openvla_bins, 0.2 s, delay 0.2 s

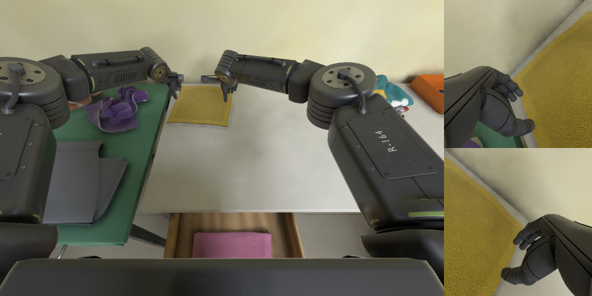R 17 -217 680, 0 56 83, 8 -83 55, 39, tips 12 14 104, 17 65 105, 3 65 105, -11 65 102, -23 67 92. L -188 -232 692, 0 55 83, -8 83 -55, 38, tips 13 -14 104, 18 -65 105, 3 -65 105, -10 -65 102, -23 -67 92. Base. Head 0 54. Camera 1272, 0 -58 -81

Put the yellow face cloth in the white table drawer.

128 129 131 128 128 128 122 128 128 128 128 128 128 128 128 128 128 128 128 128 128 128 128 129 130 128 128 128 121 128 128 128 128 128 128 128 128 128 128 128 128 128 128 128 128 128 128 128 128
